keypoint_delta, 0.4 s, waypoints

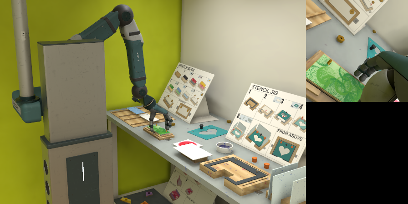R 34 648 1813, 0 100 0, 91 0 42, 67, tips 15 6 124, 22 88 125, 4 88 126. Base. Camera 683, 0 27 96, 100 0 0

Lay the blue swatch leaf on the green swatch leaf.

R500485502496499497504499501t500499500i500500500m500500500 B500500500
